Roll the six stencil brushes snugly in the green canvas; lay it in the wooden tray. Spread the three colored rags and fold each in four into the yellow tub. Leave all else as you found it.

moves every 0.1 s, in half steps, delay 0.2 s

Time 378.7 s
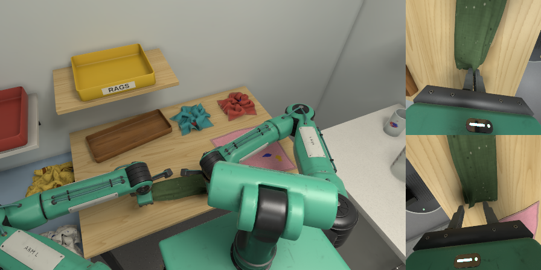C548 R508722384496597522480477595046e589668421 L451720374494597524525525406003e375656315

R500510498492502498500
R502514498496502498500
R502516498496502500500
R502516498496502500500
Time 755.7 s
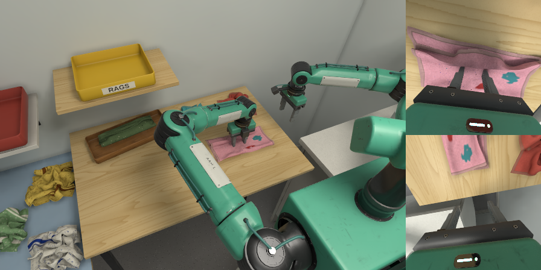C548 R596702463500600501462499592067e686645441 L544727444500600500594500535041e482640382

hold
L500504496500500500497
hold
L498504496500500500497
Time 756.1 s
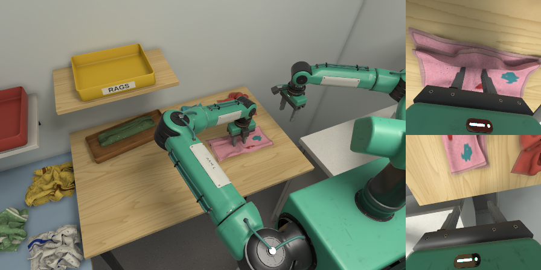C548 R596702463500600501462499592067e686645441 L544727444500600500594500535036e482640382

hold
L500504496498500500497
hold
L500506498500500500497
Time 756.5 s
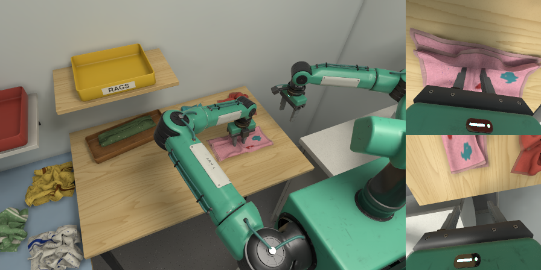C548 R596702463500600501462499592067e686645441 L544727444500600500594500535031e482640382

hold
L498504496500500500497
hold
L498504496500500500497
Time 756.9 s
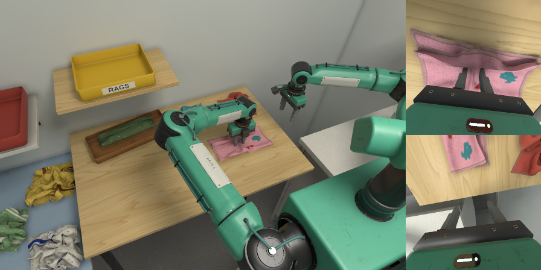C548 R596702463500600501462499592067e686645441 L544727444500600500594500535026e482641382

hold
L498504496500500500497
hold
L498504496500500500497
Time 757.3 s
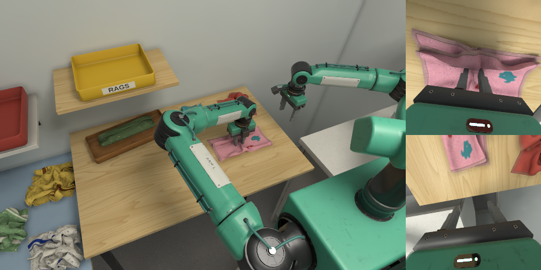C548 R596702463500600501462499592067e686645441 L544727444500600500594500535021e482640382

hold
L500504498500500500497
hold
L500506496500500500497
